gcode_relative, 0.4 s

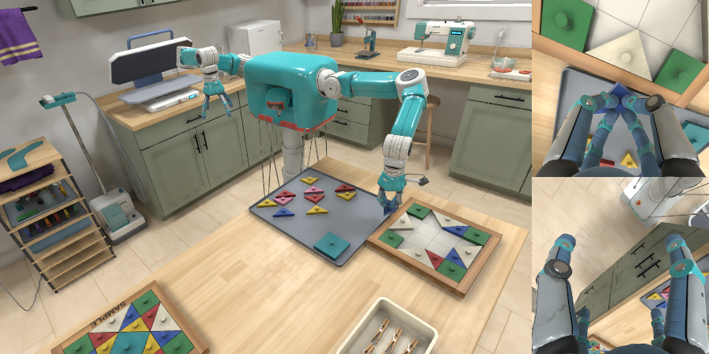R 417 -40 297, 0 0 -100, 0 100 0, 126, tips 0 -73 123, 72 0 123, 0 72 123, -72 0 123. L 315 675 84, 0 1 -100, 43 90 1, 10, tips 0 12 122, 12 0 122, 0 -11 122, -11 0 123. Base. Camera 1126 976 766, -56 -61 -56, -69 72 -10

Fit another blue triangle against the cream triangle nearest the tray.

T2 G91 G1 X-39.5 Y62.1 Z-11.6 A0.0 B0.0 C14.1 S0.0
T2 M100 (middle) 0.0 -0.9 1.2
T2 M100 (ring) 0.2 1.0 -0.4
